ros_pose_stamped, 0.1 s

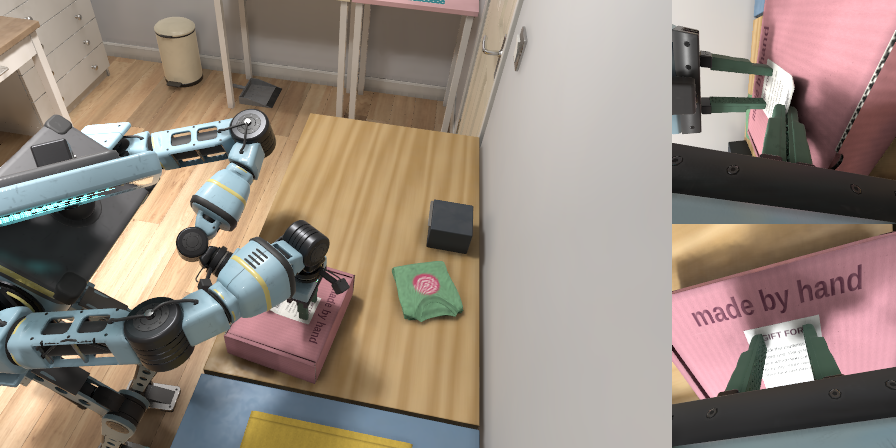R 610 34 867, 2 1 -100, -16 -99 -1, 40. L 523 45 869, 90 -15 -42, -41 7 -91, 0. Base. Camera 769 -618 1813, -11 69 -71, 98 20 4
right_pose: {position: {x: 0.6099, y: 0.0342, z: 0.8671}, orientation: {x: -0.997, y: 0.078, z: -0.009, w: 0.004}}
right_gripper: {position: 0.0398}
left_pose: {position: {x: 0.5226, y: 0.0449, z: 0.8689}, orientation: {x: -0.544, y: 0.643, z: -0.411, w: 0.349}}
left_gripper: {position: 0.0003}
base: {forward: 0.0000, left: 0.0000, turn_left: 0.000}

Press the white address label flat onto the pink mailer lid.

right_pose: {position: {x: 0.6100, y: 0.0341, z: 0.8671}, orientation: {x: -0.997, y: 0.078, z: -0.005, w: 0.006}}
right_gripper: {position: 0.0399}
left_pose: {position: {x: 0.5228, y: 0.0449, z: 0.8685}, orientation: {x: -0.545, y: 0.643, z: -0.410, w: 0.349}}
left_gripper: {position: 0.0034}
base: {forward: 0.0001, left: 0.0000, turn_left: 0.000}
